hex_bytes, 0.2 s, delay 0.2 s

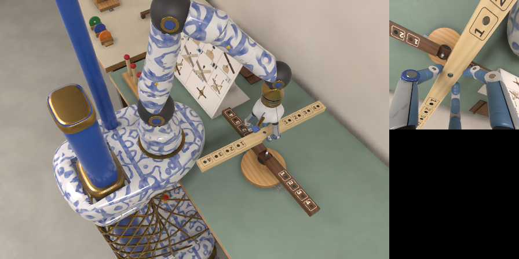R 202 915 656, -1 100 1, -48 -1 88, 38, tips 0 -32 147, 19 15 144, -19 15 144. Base. Camera 1103, -2 81 59, 100 2 0

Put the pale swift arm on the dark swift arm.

7F780581C800800800D628008008008008008007FB7ED7FF800800800
